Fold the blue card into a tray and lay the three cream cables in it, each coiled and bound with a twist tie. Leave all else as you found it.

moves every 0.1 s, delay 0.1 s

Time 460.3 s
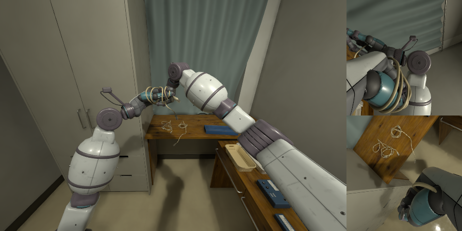C522 R473549430413546519549575543000t520552653i528563655m506559654e576558333 L496525373597476492492501400000t514450653i530439654m506436655e413636293 E500523

R497452504490502501500 L509530495
R497474500 L504516499
hold
L501501502
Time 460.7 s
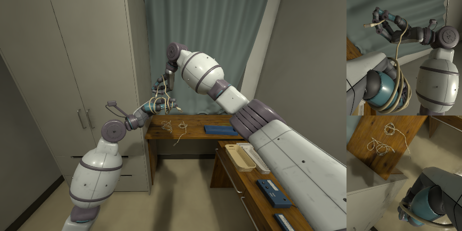C522 R472531432413546518549582530000t520552653i528563655m506559654e566541336 L498536370597476492491501400000t514450653i530439654m506437655e415643286 E500523

hold
R501499500
hold
R500498498 L499499499
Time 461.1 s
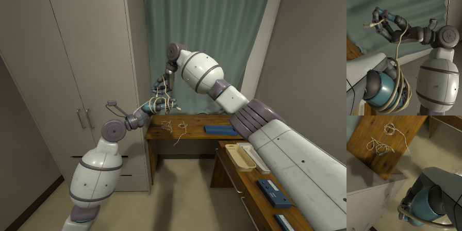C522 R472531432413546517550582530000t520552653i528563655m506559654e565541335 L499536370597476492491500400000t514450653i530439654m506437655e414642285 E500523

hold
L500500500
hold
hold
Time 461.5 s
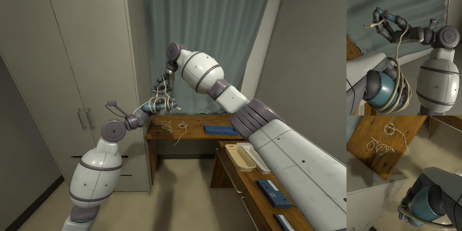C522 R472531432413547517550582530000t520552653i528563655m506559654e565541335 L498536370597476492491500400000t514450653i530439654m506437655e414642286 E500523

hold
R496482486510494498500 L503511509
R492466473520489496500 L507522518
R492461465526486495500 L509525522
